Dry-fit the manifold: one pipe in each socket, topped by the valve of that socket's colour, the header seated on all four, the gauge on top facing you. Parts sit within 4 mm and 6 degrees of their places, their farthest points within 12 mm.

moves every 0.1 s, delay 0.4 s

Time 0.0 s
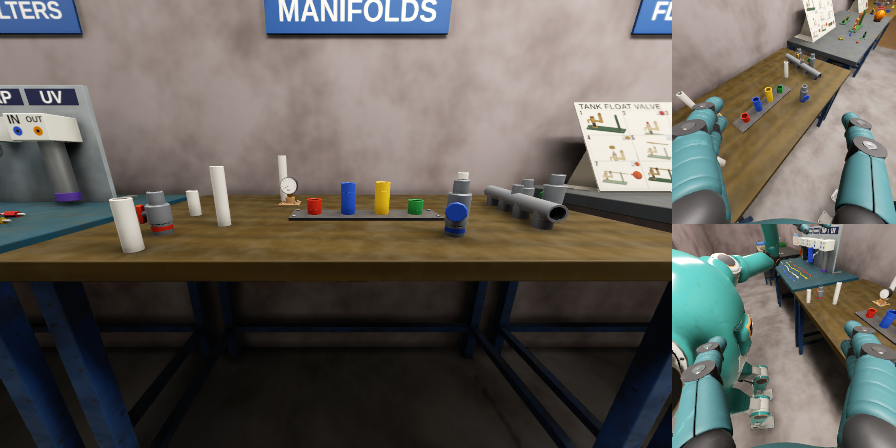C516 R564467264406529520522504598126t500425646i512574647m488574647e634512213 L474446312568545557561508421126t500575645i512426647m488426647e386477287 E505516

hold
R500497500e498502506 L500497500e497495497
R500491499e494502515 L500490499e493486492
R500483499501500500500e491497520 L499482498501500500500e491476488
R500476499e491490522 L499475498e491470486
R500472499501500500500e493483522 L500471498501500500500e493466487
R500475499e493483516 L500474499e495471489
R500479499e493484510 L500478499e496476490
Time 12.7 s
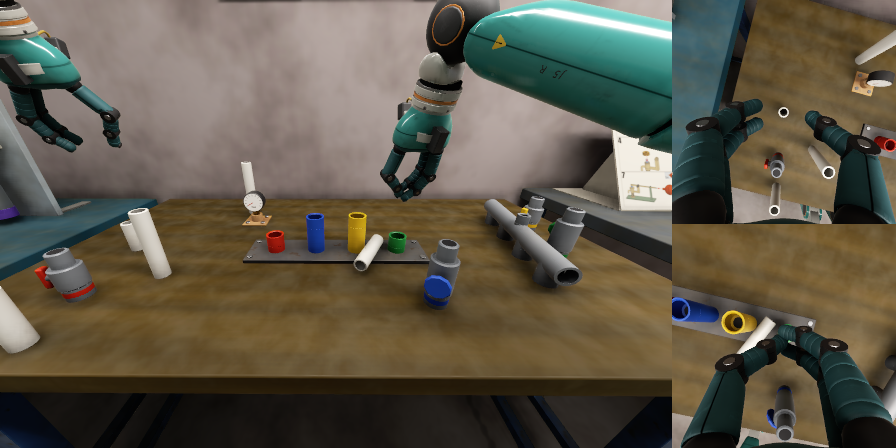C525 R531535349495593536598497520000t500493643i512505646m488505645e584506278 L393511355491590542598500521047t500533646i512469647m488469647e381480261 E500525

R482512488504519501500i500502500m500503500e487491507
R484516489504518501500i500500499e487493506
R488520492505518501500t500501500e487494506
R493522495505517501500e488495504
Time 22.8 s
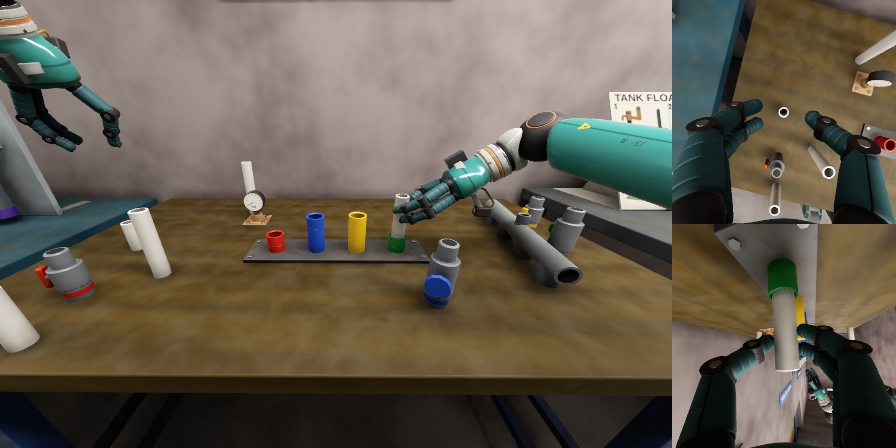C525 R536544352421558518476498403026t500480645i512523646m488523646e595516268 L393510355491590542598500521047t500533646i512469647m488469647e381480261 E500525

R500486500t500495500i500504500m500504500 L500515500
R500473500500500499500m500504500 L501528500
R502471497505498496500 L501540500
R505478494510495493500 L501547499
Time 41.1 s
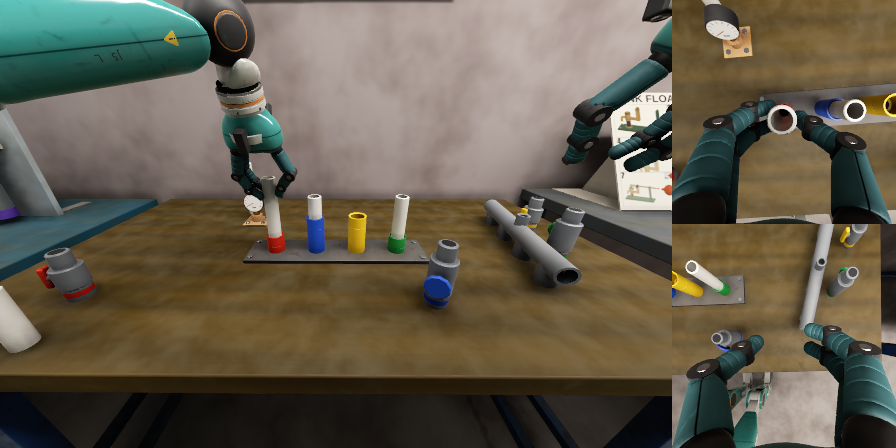C525 R580511315500590543600500499045t500469645i512530646m488530647e634479244 L471534351503592540599503487016t500517644i512484646m488484646e414496281 E500525

L499513499
hold
hold
L499509499t500486494i500512496m500511496
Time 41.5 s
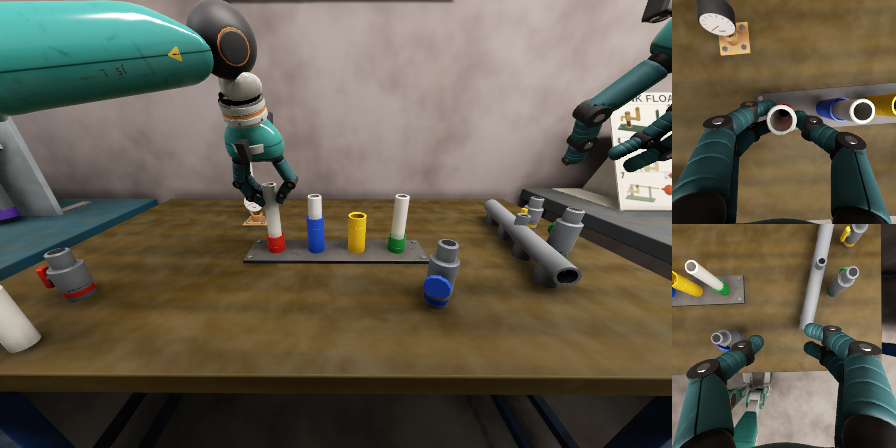C525 R580511315500591543600500499045t500469645i512530646m488530647e634479244 L471536351503592540599503487016t500517644i512483646m488484645e414497280 E500525

L499505499t500501500i500501500m500501500
L499503500t500501500i500499500m500499500
L499501500t500502500i500498500m500498500
Lt500503500i500497500m500497500
Lt500506500i500494500m500494500
Lt500507501i500494500m500494501
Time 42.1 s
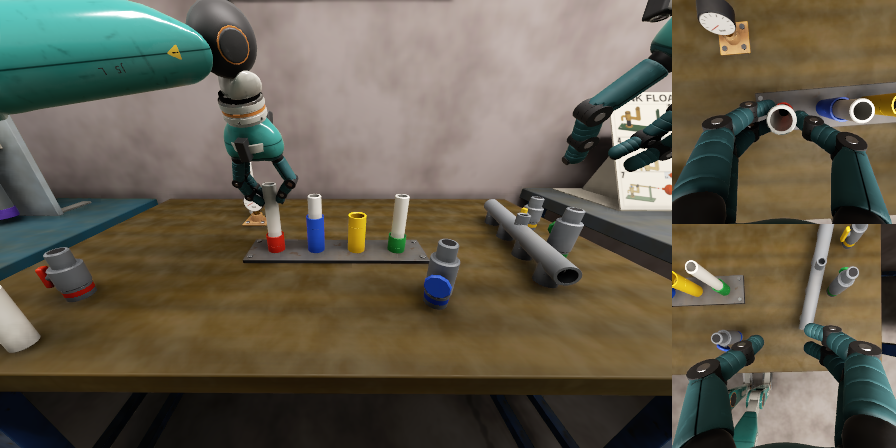C525 R580511315500591542600500499045t500469645i512530646m488530647e634479243 L471536351503592539599503487019t500519644i512482647m488483646e414496280 E500525

Lt500504501
L500498500t500505501i500495500m500495501
L500485500t500507500i500493500m500493500
L498472498e499490502
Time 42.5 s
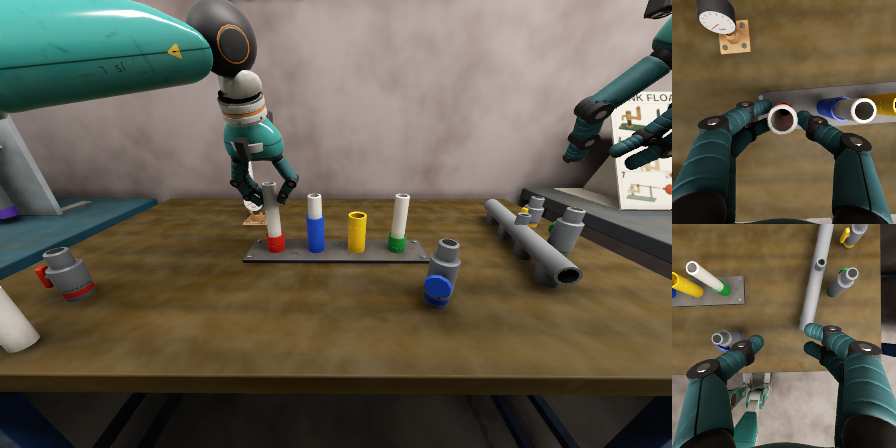C525 R580511315500590543600500499045t500469645i512530646m488530647e634478243 L471536351502592539599503487030t500524645i512477647m488478646e414496280 E500525

L489471486500497499500
L478479473500493499500m500498500
L470490464500491500500
L467498460499491500500m500499500
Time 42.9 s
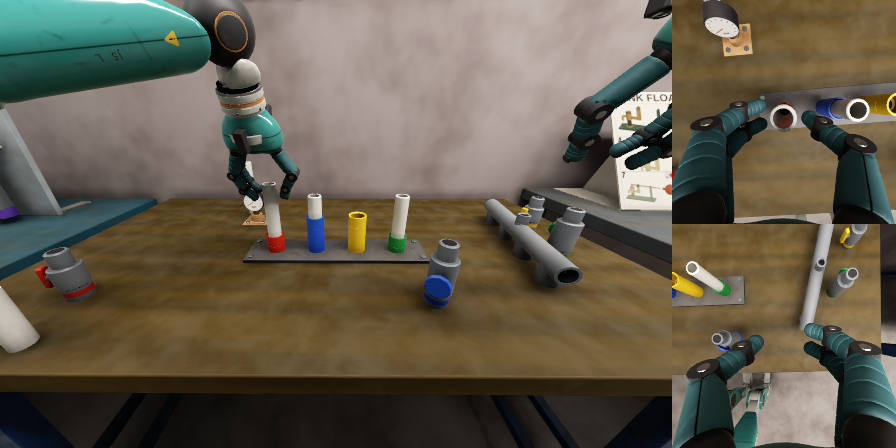C525 R580511315500590543600500499045t500469645i512530646m488530647e634478243 L470530350502592539599503487043t500531645i512470647m488471647e414494281 E500525

L466503459499491499500
L465505459500491499500
L463506460500491500500
L462506462500491500500
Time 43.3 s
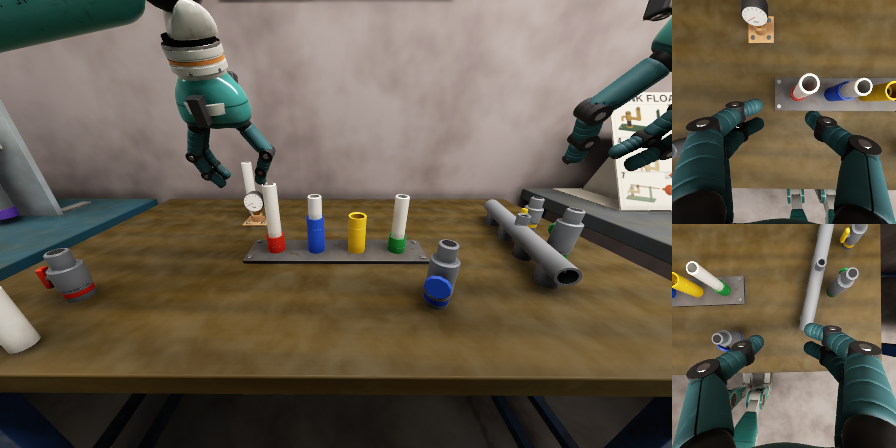C525 R580511315500590543600500499045t500469645i512530646m488530647e634479243 L459524336498592539600502499046t500532645i512469647m488469646e401494274 E500525

L461506464499491499500e467499463
L459506466499491499500
L456506469500490500500
L454506472501490500500
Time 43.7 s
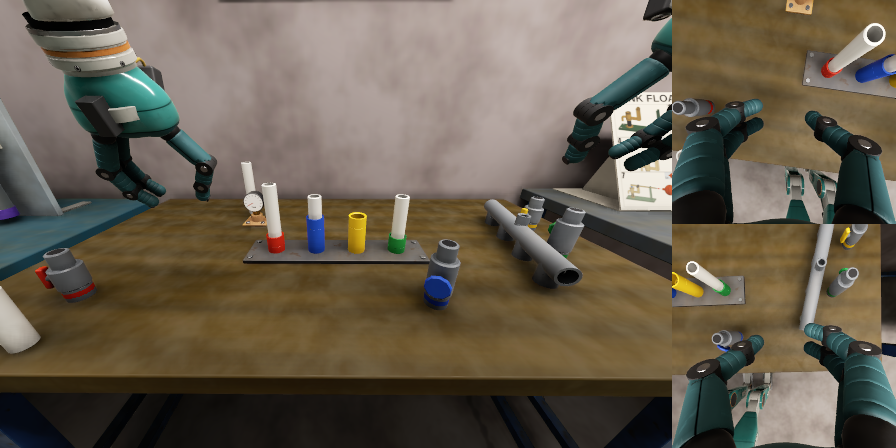C525 R580511315500590543600500500045t500469645i512530646m488530647e634479243 L443526318494592540599502512047t500532645i512469647m488469646e384494260 E500525

L452508475501491500500
L451510478500491500500
L456514481500492500500
L463518484501493500500
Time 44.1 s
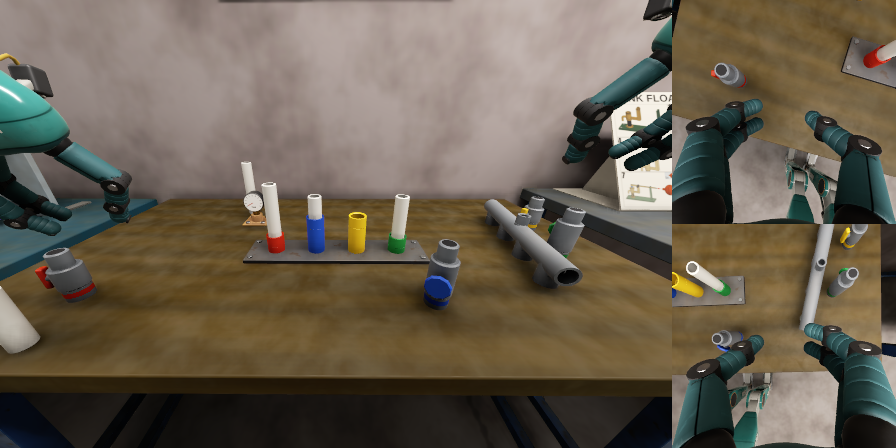C525 R580511315500590543600500500045t500469645i512530646m488530647e634479243 L421529303488591539596500528047t500532645i512469647m488469646e370489240 E500525

L479519490501495500500
L492516496500497500500
L499510500
hold
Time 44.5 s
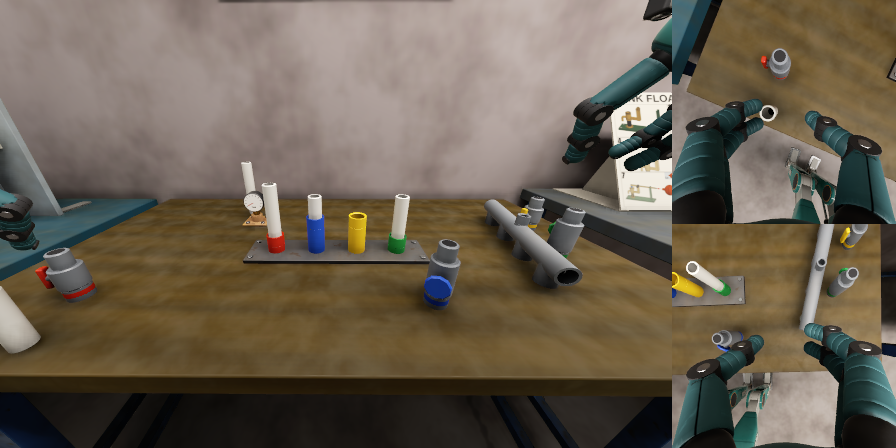C525 R580511315500590543600500500045t500469645i512530646m488530647e634479243 L405534296485591538593500537047t500532645i512469647m488469646e362476221 E500525

hold
hold
L500509500t500496500i500504500m500504500
L500518500i500505500m500505500
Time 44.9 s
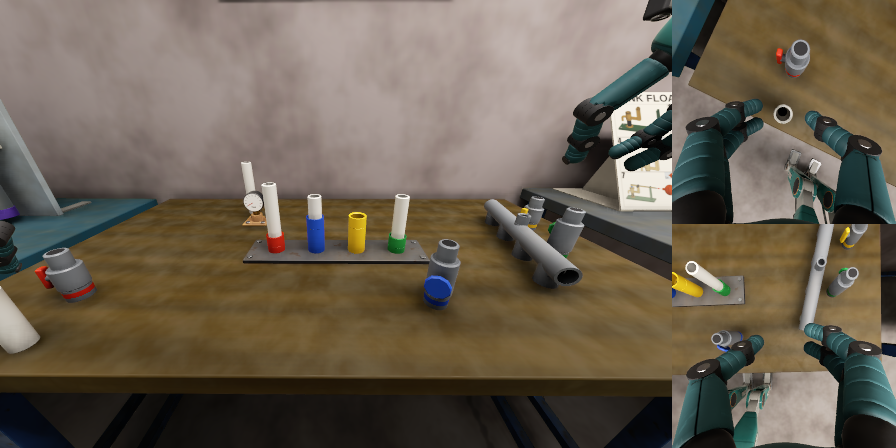C525 R580511315500591543600500499045t500469645i512530646m488530647e634479243 L403539295484591538592499540047t500532645i512469647m488469646e362478219 E500525

L500524500t500495500i500505500
L500524500t500495500i500505500m500505500
L500520500t500495500i500505500m500505500
L500514500501500500500t500496500i500505500
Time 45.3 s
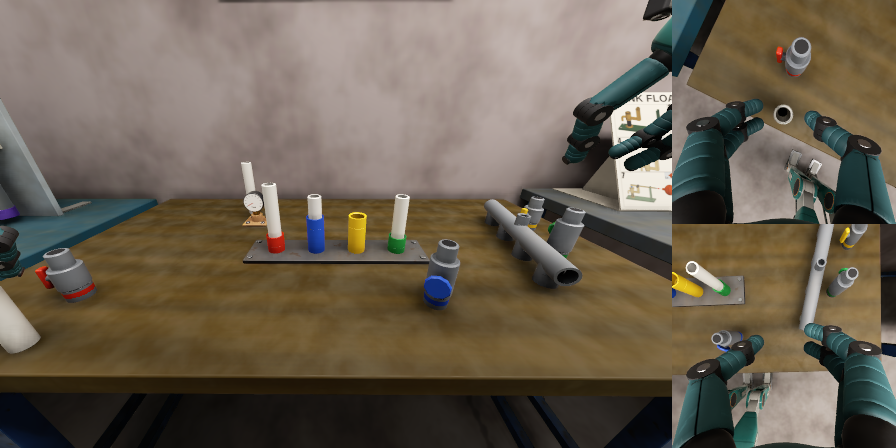C525 R580511315500590543600500499045t500469645i512530646m488530647e634479243 L403543295484591538592500540042t500530645i512471647m488471646e362481219 E500525

L500508500t500496500i500505500m500505500
Lt500496500i500505500m500504500
Lt500496500i500505500m500504500
Lt500496500i500505500m500504500
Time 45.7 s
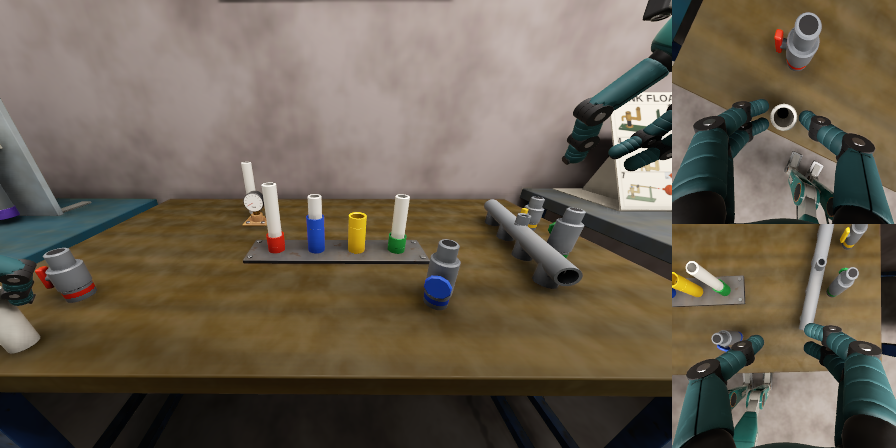C525 R580511315500590543600500499045t500469645i512530646m488530647e634479243 L403551296484591538592499540030t500524645i512477647m488477646e363487219 E500525

Lt500496500i500505500m500504500
Lt500501500i500501500m500505500
Lt500495498i500504498m500503499
Lt500484494i500512495m500510496
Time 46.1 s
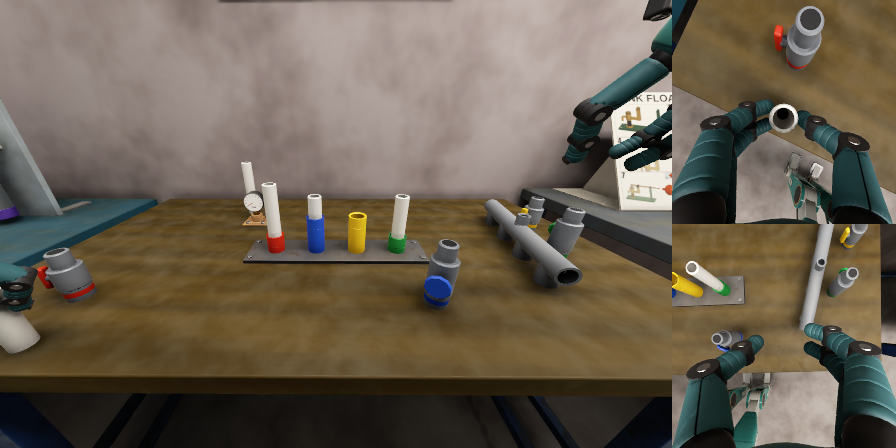C525 R580511315500590543600500499045t500469645i512530646m488530647e634479243 L403552296484591539592499540022t500520645i512482647m488481646e363488219 E500525

Lt500474488i500519492m500517493
Lt500472486i500521491m500520491
L501498500i500522491m500521491
L507488502500502501500
